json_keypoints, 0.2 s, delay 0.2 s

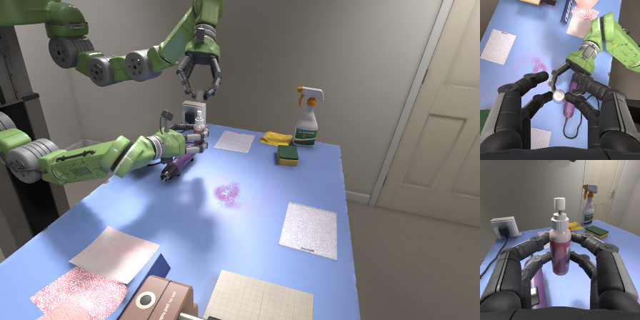R 671 -15 123, 34 93 -11, 94 -34 0, 25, tips 18 -20 145, 18 21 146, -18 21 146, -18 -20 146. L 676 -23 251, 12 -56 -82, -97 -23 1, 36, tips 18 26 147, 18 -26 146, -18 -17 145, -18 15 144. Camera 960 -719 465, -19 85 -48, 96 26 7
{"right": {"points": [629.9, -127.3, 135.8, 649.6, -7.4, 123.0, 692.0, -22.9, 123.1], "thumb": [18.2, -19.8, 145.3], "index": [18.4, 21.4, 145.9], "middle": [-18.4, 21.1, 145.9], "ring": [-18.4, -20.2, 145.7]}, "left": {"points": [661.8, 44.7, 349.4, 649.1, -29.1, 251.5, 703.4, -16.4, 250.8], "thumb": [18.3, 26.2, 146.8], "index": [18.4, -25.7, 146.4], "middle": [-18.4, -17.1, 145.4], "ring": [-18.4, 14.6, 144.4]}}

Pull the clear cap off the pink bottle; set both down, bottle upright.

{"right": {"points": [635.5, -128.4, 135.1, 662.2, -11.2, 122.3, 690.6, -21.5, 122.4], "thumb": [18.2, 18.3, 122.3], "index": [18.4, -30.6, 107.0], "middle": [-18.4, -31.1, 107.9], "ring": [-18.4, 30.9, 109.7]}, "left": {"points": [658.6, 53.0, 342.8, 646.9, -21.1, 245.0, 701.4, -7.3, 244.2], "thumb": [18.3, 26.4, 146.8], "index": [18.4, -26.0, 146.7], "middle": [-18.4, 4.2, 135.2], "ring": [-18.4, -7.2, 133.5]}}
